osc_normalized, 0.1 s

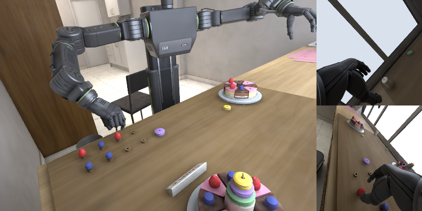R 492 -418 67, -6 4 -100, 50 87 0, 19, tips 13 17 104, 13 62 105, 5 36 62, -8 34 55, -18 33 49. L 543 330 272, 37 2 -93, -93 -5 -37, 60, tips 13 -3 105, 17 -76 105, 4 -75 105, -10 -76 102, -23 -77 91. Base. Camera 1001 -426 369, -85 28 -44, 36 93 -11

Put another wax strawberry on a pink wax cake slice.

[0.010, -0.007, -0.042, 0.000, 0.000, 0.000, 0.53, 0.000, 0.000, 0.000, 0.000, 0.000, 0.000, 0.000, 0.000, 0.000, 0.000, 0.000, 0.000, 0.000, 0.000, 0.000, 0.000, 0.000, 0.000, 0.000, 0.000, 0.000, -0.48, 0.000, 0.000, 0.000, 0.000, 0.000, 0.000, 0.000, 0.000, 0.000, 0.000, 0.000, 0.000, 0.000, 0.000, 0.000, 0.000, 0.000, 0.000]
